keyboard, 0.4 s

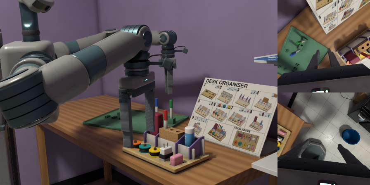R -9 298 893, 0 100 0, -44 0 -90, 128. L 135 333 1649, 0 100 -1, 16 -1 -99, 35. Base. Camera 1269, -1 20 98, 100 4 0

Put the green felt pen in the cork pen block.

L> d12 f11 w81 e10
